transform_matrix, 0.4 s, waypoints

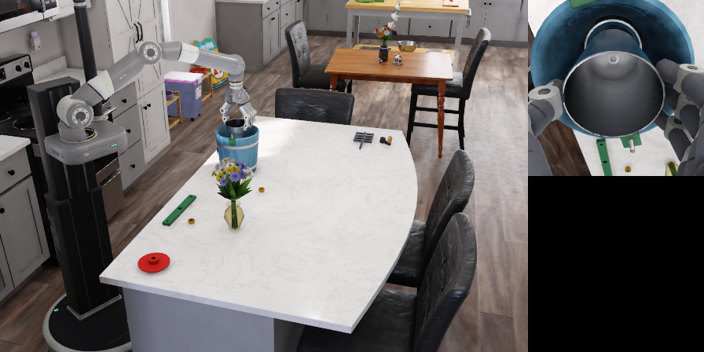R 285 685 239, 2 0 -100, 96 28 2, 101, tips 0 -65 176, 30 49 178, 0 60 178, -30 54 178. Base. Camera 2140 -974 1234, -63 62 -46, 71 71 -1
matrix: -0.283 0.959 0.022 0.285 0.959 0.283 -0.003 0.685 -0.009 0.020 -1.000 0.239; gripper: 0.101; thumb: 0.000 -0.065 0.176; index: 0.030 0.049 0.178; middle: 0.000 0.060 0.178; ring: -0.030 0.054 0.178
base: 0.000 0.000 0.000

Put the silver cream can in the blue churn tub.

matrix: -0.282 0.959 -0.005 0.285 0.959 0.282 0.006 0.685 0.007 -0.003 -1.000 0.199; gripper: 0.087; thumb: 0.000 -0.032 0.174; index: 0.030 0.039 0.177; middle: 0.000 0.034 0.176; ring: -0.030 0.037 0.177
